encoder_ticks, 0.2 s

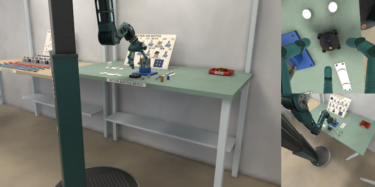R joints -51 5 101 -36 -87 -120, 351 238 930, 0 0 -100, -98 22 0, 82, tips 0 -49 152, 43 25 153, -42 24 152. Torso joints 826. Base. Camera -227 -1204 1166, 38 89 -26, 92 -39 0
1462,2101,3198,1644,1064,684,82,0,-49,152,43,25,153,-42,24,152,826,0,0,2048

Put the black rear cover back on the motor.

1463,2098,3184,1644,1081,697,82,0,-49,152,43,25,153,-43,25,152,826,0,0,2048
